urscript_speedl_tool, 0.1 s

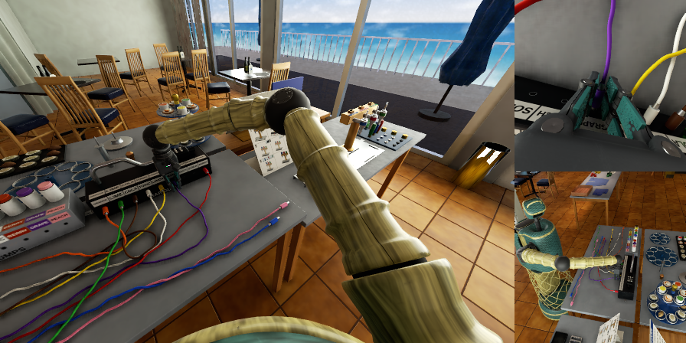R -360 551 603, 1 100 -1, -80 0 -60, 16. Base. Camera 1427, 0 62 78, 100 0 0

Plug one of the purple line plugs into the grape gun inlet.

speedl(in_tool([-0.024, 0.000, -0.001, 0.00, 0.00, 0.00]), a=5)
rq_move(255)
set_base([0.000, 0.000, 0.00])
